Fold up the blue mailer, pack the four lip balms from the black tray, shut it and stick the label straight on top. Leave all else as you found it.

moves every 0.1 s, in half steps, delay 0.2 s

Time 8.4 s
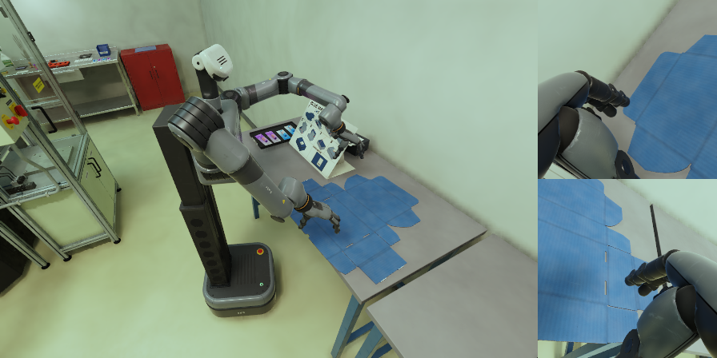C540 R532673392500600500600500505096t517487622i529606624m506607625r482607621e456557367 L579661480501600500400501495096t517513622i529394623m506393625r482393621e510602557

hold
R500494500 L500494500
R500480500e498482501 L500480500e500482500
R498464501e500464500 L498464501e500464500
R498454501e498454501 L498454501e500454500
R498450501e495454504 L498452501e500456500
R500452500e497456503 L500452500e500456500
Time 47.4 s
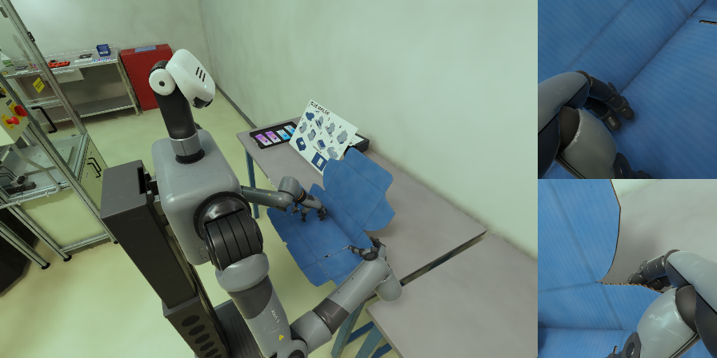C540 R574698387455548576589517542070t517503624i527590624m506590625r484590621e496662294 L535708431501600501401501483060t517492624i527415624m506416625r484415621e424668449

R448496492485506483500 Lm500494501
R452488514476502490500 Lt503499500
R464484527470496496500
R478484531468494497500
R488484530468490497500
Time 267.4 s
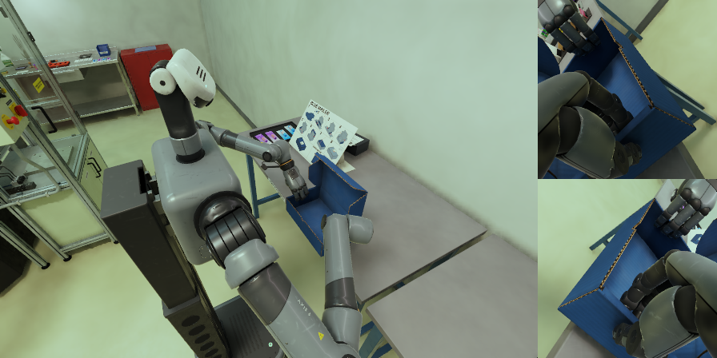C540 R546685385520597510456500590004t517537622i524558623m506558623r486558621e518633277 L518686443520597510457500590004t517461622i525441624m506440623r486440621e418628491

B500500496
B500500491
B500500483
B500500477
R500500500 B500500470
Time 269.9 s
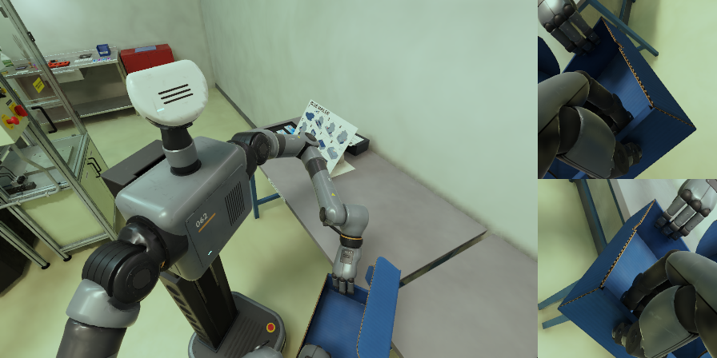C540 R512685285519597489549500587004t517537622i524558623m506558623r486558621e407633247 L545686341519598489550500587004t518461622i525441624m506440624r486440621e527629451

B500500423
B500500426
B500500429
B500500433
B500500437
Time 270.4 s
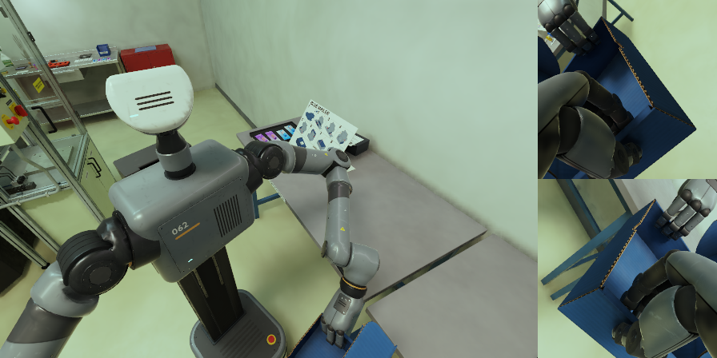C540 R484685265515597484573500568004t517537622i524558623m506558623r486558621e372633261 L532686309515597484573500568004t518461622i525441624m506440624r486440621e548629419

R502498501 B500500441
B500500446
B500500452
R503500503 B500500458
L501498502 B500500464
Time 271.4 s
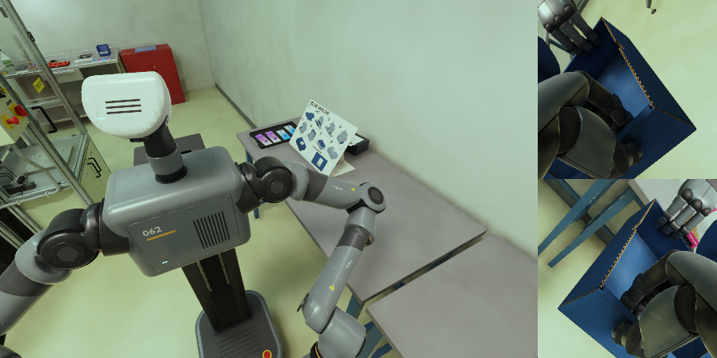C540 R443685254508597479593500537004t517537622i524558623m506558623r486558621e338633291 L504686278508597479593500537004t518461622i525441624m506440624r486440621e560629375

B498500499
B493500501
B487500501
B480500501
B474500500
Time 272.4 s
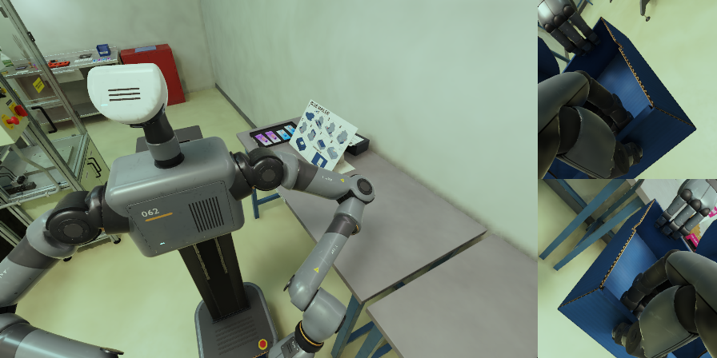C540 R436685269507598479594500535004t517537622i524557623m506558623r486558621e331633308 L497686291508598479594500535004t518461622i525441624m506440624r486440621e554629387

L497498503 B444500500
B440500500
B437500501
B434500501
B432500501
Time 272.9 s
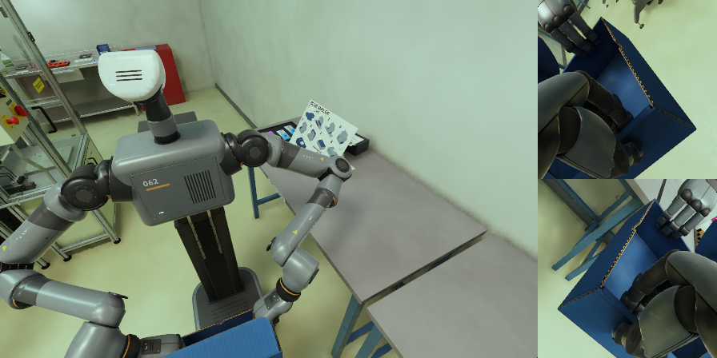C540 R426685297508597479594500535004t517537622i524557623m506558623r486558621e321633336 L487686319508598479594500535004t518461622i525441624m506440624r486440621e544629415

B430500500
B429500500
B428500500
B428500500
B429500500
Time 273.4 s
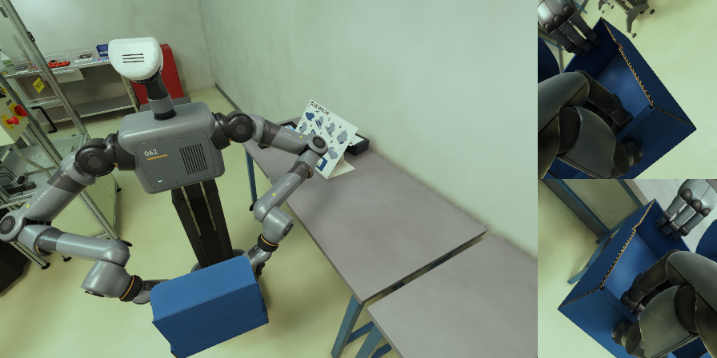C540 R412685333508597479594500535004t517537622i524557623m506558623r486558621e308633371 L474686355508597479594500535004t518461622i525441624m506440624r486440621e531629451

B430500501
B431500501
B433500500
B436500500
B439500500
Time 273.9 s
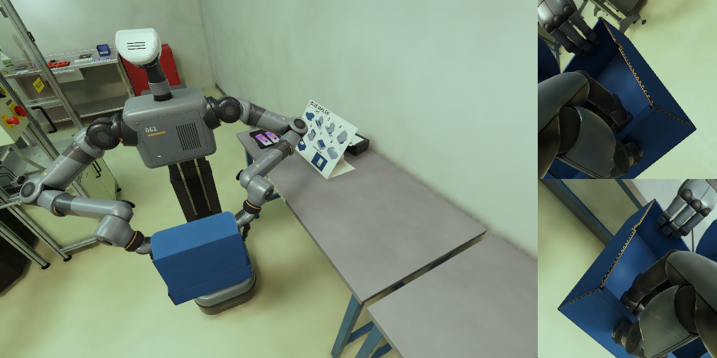C540 R399685370508597479594500535004t517537622i524557623m506558623r486558621e294633408 L460686392508597479594500535004t518461622i525441624m506440624r486440621e517629488

B443500500
B447500500
B451500501
B456500501
B461500500
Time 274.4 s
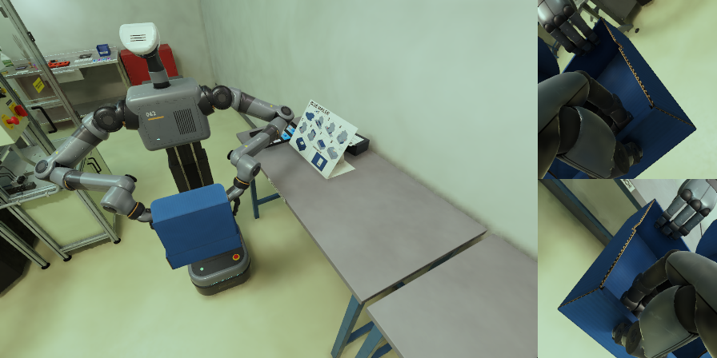C540 R387685401508597479594500535004t517537622i524557623m506558623r486558621e282633439 L448686423508597479594500535004t518461622i525441624m506440624r486440621e505629519

B467500500
B473500500
Lm500505498r500502500 B478500500
B484500500
B491500500
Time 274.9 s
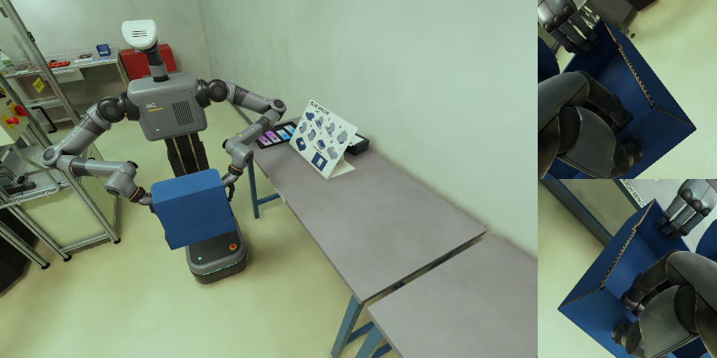C540 R380685421508597479593500536004t517537622i524557623m506558623r486558621e275633458 L441686443508597479594500535004t518461622i525441624m506440624r486440621e498629538

hold
Lt504478490r500504499 B500500505
B500500512
B500500521
L499498504 B500500529
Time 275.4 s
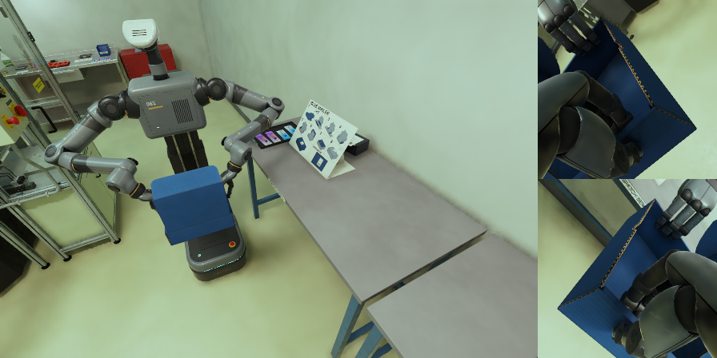C540 R379685425508597479593500536004t517537622i524557623m506558623r486558621e274633462 L440686447508597479594500535004t518461622i525441624m506440624r486440622e497629543

B500500536
R505498503 B500500543
B500500549
B500500555
B500500561
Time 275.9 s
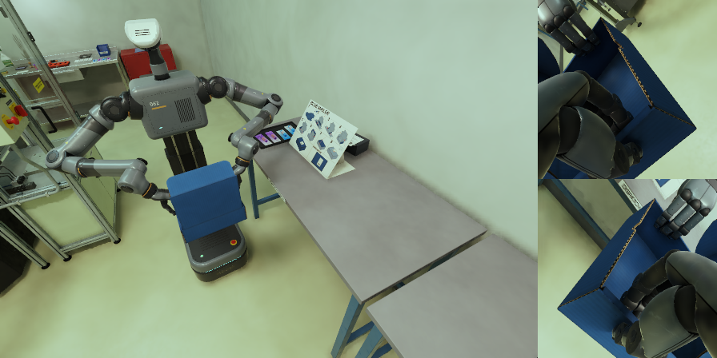C540 R392685427510597480589500546004t517537622i524557623m506558623r486558621e284633451 L450686456511597480589500546004t518462622i525441624m506440624r486440622e495628558

L499498502 B500500566
L499498502498498501500 B500500570
B500500574
R502500501 B500500578
B500500580
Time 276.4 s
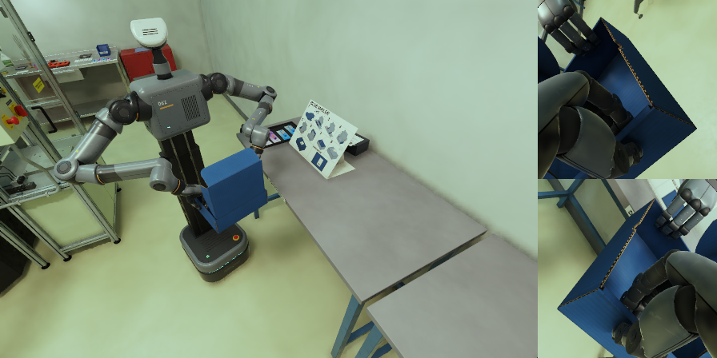C540 R418685435514597483575500566004t517537622i524557623m506558623r486558621e307633433 L467686477515597483575500566004t518462622i525441624m506440624r486440622e487628587

B500500581
B500500582
B500500583
B500500582
B500500580
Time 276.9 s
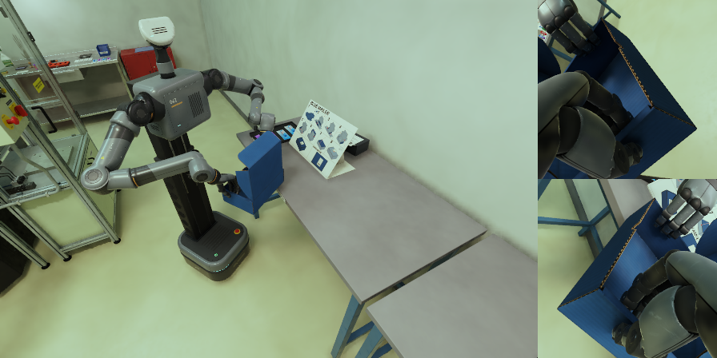C540 R447685453519597488552500586004t517537622i524557623m506558623r486558621e341633418 L481686509519597488552500586004t518462622i525441624m506440624r486440622e466628620

B500500578
B500500575
B500500571
B500500566
B500500561
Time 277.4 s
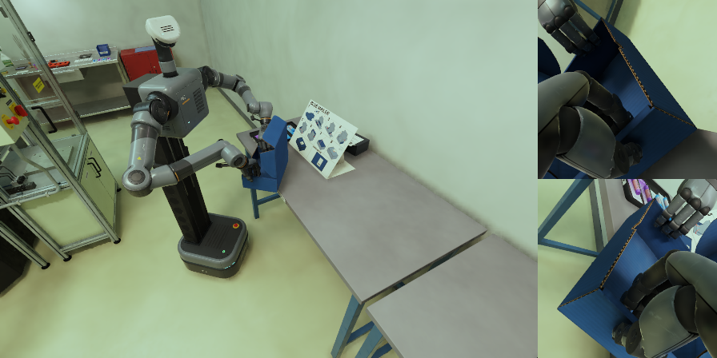C540 R469685480522597494524500597004t517537622i524557623m506558623r486558621e379633415 L485686543522597494523500597004t518462622i525441624m506440624r486440622e437628644

L499500498500500500500 B500500555
B500500549
R498498501t505522491i499487495m500495498 B500500542
L501498496 B500500535
B500500527
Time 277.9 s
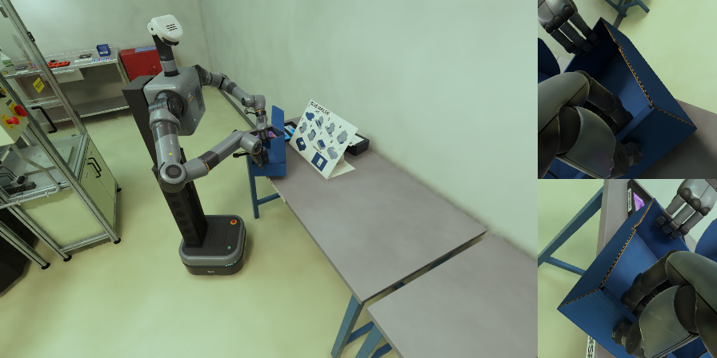C540 R479685504522597499501500600004t517537622i524557623m506558623r486558621e406633420 L481686569522597500501500600004t518462622i525441624m506440624r486440622e411628656

B500500520
B500500512
R499500498 L501498496 B500500505
hold
hold
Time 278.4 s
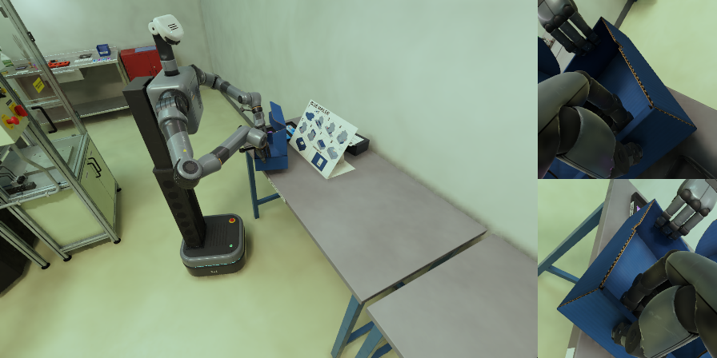C540 R482685514522597502491500600004t518537622i524557623m506558623r486558621e417633423 L477686579522597502491500600004t518462622i525441624m506440624r486440622e400628660

hold
hold
R524502491500492500500 L507500488500492500500
R548504480500486500500 L515502473500486500500
R557504475500484500500 L522504467500482500500
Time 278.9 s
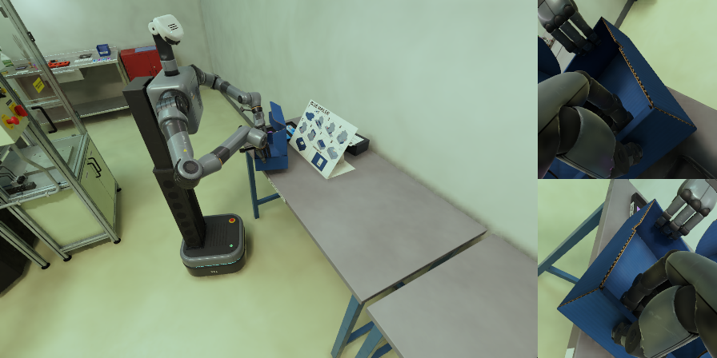C540 R483685514522598502490500600004t518537622i524557623m506558623r486558621e417633423 L478686579523597502491500600004t518462622i525441624m506440624r486440622e400629659

R557504475500484500500 L522504467500482500500
R556504476502484499500 L520504467500482500500
R554508478502484499500 L518508468499484498500
R552516479500484500500 L518514468499484498500
R551524481500484500500 L518522468500484500500
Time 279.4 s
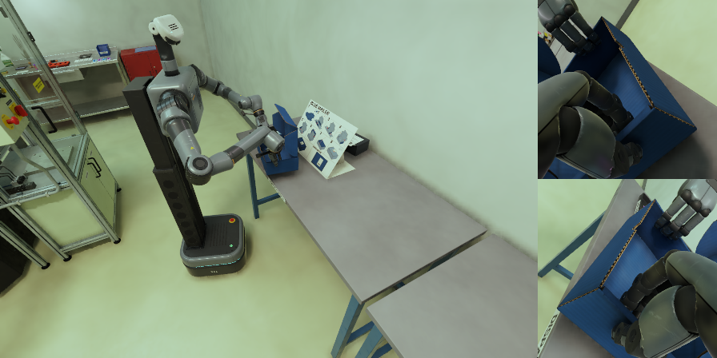C540 R498687507522597506475500597004t518537622i524557623m506558623r486558621e426632427 L483687570521598506475500597004t518461622i525441624m506440624r486440622e404637654

R548526484500486500500 L518526470500484500500
R540526487500490500500 L516526475499488498500
R521526492499494498500 L508524485499494498500m500504499r500504499
R504522499 L500522494
R496512501t503522491 L498512499
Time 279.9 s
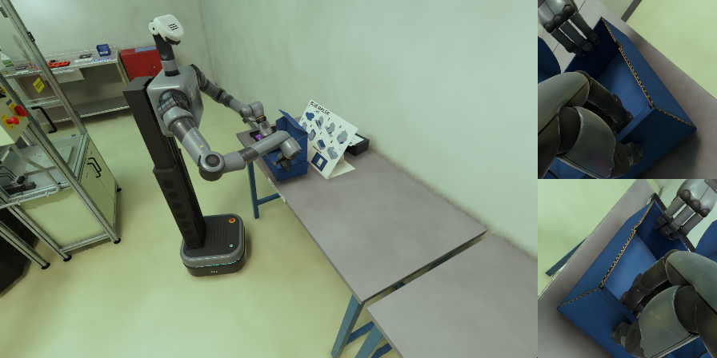C540 R511693502520597509463499593004t518537622i524557623m506558623r486558621e436634435 L487694563521598508463500593004t518462622i525441624m506440624r486440622e408646646

R496506501
L500502500500498500500
hold
hold
Rt503517494i499490496m500497498r500498499 Lt503483493i499510496m500503499r500503499
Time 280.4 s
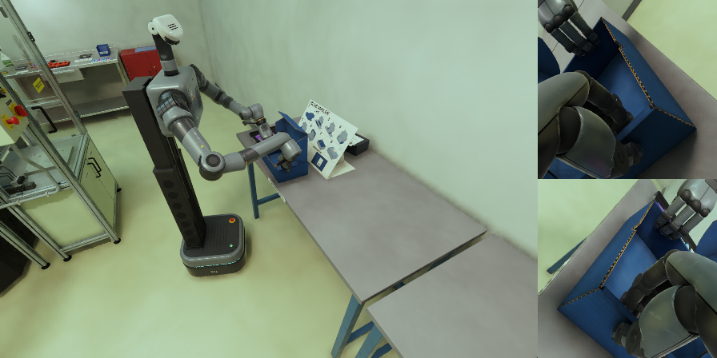C540 R511695502522597509462500593004t517537622i524557623m506558623r486558621e436635436 L487696563521597508462500593004t518462622i525441624m506440624r486440622e407647645

Rt501506498i500497499m500499499r500499500 Lt501494498i500503499m500501500r500501500
Rt500499500i500501500m500501500r500501500 Lt500501500i500499500m500499500r500499500
Rt500499500m500501500r500502500 Lt500501500i500499500
Rt500499500i500502500m500502500r500502500 Lt500501500i500498500m500498500r500498500
Rt500499500i500503500m500503500r500503500 Lt500501500i500498500m500497500r500497500
R498502499t500494500i501506501m500506501r499507500 Lt500506500i501494500m500494500r499493499
Rt500489500i501509501m500508501r499509500 Lt500512501i501492501m500492500r499491499
Rm500507501r499508500 L500500500
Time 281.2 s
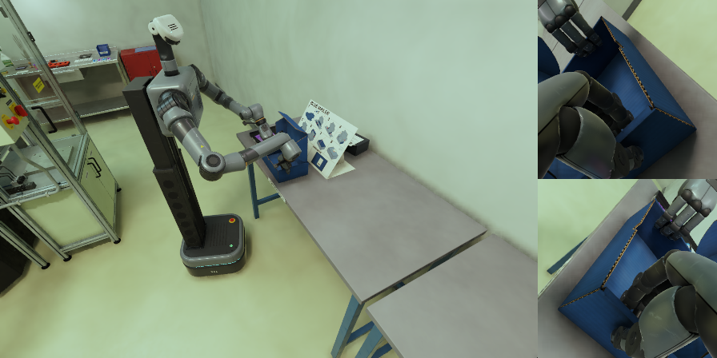C540 R511695502521597509462500593010t517533623i525560623m506560623r486560621e436636436 L487696562521597508462500593010t518465622i525439624m506438624r486438622e407648644

Rt500495501i500505501m500505501 Lt499507501
Li500498500
hold
R500494500t500499500i500502500m500502500r500502500 L499494498t500502500i500498500m500498500r500499500
R495464497t500495500i501505500m500506500r500505500 L495464497t500505500i501495500m500495500r500496500
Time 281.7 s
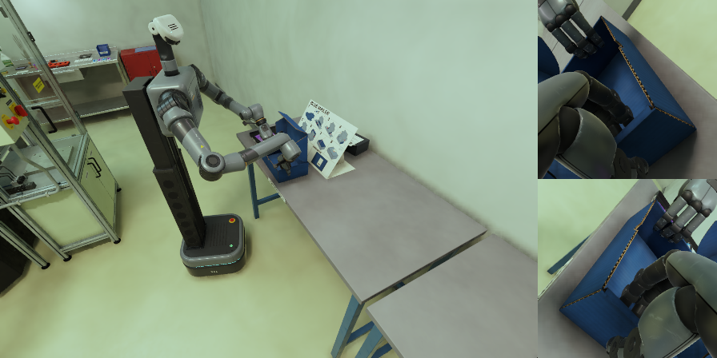C540 R511696502521597509462500593029t517523624i526569625m506569624r485570621e436636436 L487696562521597508462500592030t517477624i526431625m506430624r485429621e407648644

R490436494t500499500i500502500m500502500r500501500 L489438499499500502500t500502500i500497500m500498500r500498500
R490444494t500495500i501505500m500505500r500505500 L484448509492502509500t500505500i500495500m500495500r500495500
R493464498t500498500i500502500m500501500r500502500 L483470521484502517500t500502500i500498500m500498500r500498500
R499478502t500495500i500504500m500504500r500505500 L486488533479500522500t500504500i500496500m500496500r500496500
R503486503 L489496534477500523500
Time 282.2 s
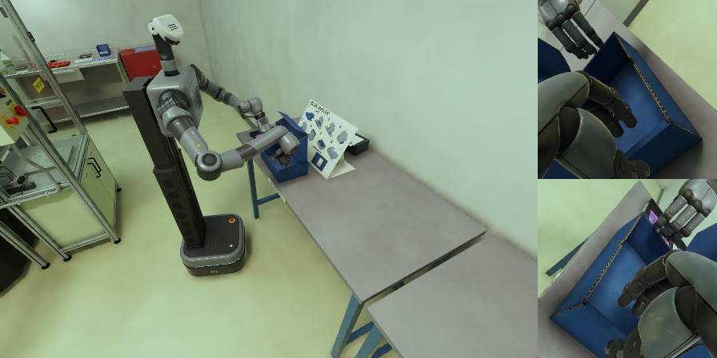C540 R509685501522597509462500593038t517520624i526574625m506574625r485574621e435632432 L484686563517599504463502593039t517481624i526425625m506425624r485425621e408644647

R502494501 L492500523485500515500
hold
L499500498
hold
R499500498
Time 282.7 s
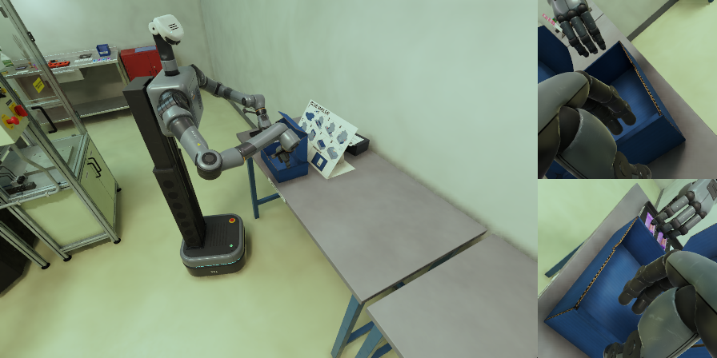C540 R509682502521597509462500593044t517516624i526577625m506577625r485578621e435631432 L482685569504600492462509592045t517484624i526422625m506422624r485422621e404639653

R500500500
hold
R498498501
hold
hold
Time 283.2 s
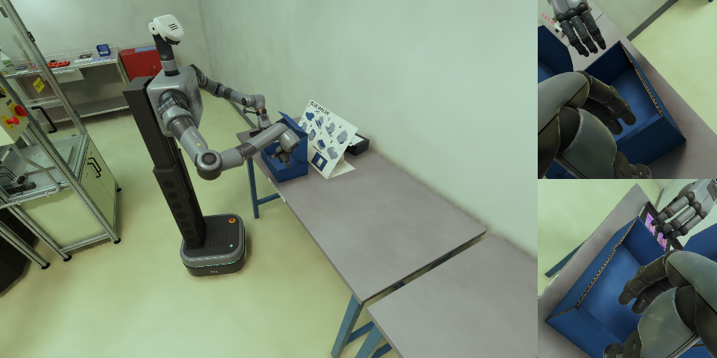C540 R509682501521597509462500593045t517516624i526577625m506577625r485578621e435631432 L482685569504600492462509592045t517484624i526422625m506422624r485422621e405639652

hold
L501510498
L503522495
L503524497
L502522499
L500522500
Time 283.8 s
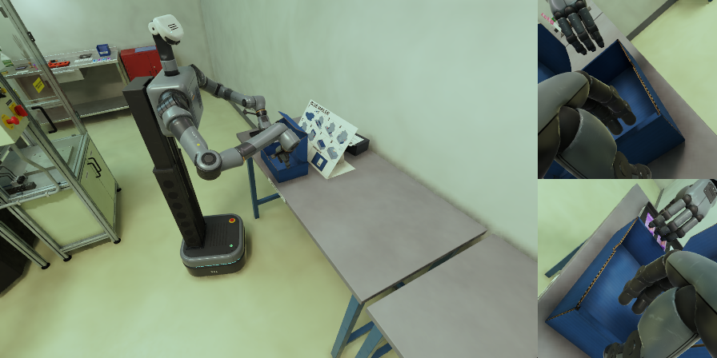C540 R509682501521597509462500593045t517516624i526577625m506577625r485578621e435631432 L482687568504600492462509592045t517484624i526422625m506422624r485422621e405640652

L499528502
L497536505m500498502
L498540507m500497504
R505502503 L496538507504500507500m500497504
L496538509m500497505
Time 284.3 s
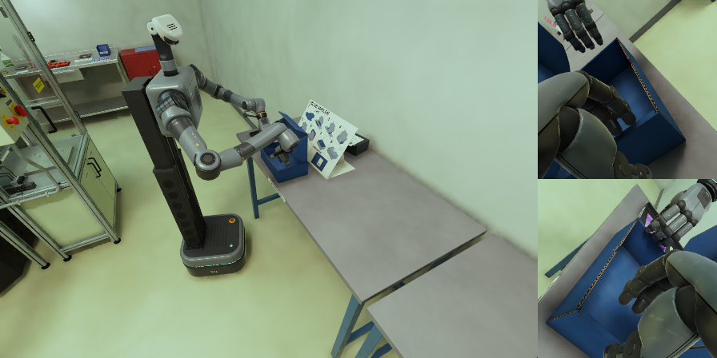C540 R508682501521597509462500593045t517516624i526577625m506577625r485578621e435631432 L483690567506599490463512592044t517484624i526422625m506425621r485422621e404641651

hold
Lm500496506
L494532510m500495507
L494514510
L492492509m500493508
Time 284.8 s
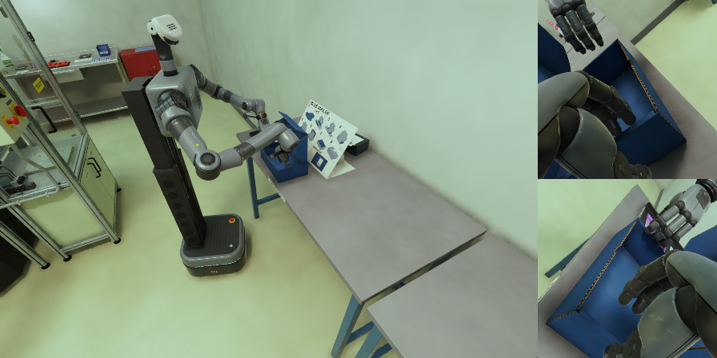C540 R508682501521597509462500593045t517516624i526577625m506577625r485578621e435631432 L483690567507599489463513592044t517484624i526422625m506425620r485422621e404642651

L491474505m500493506
L492460500m500494504
L496466499m500502498
Lm500504496
L500498500m500504496
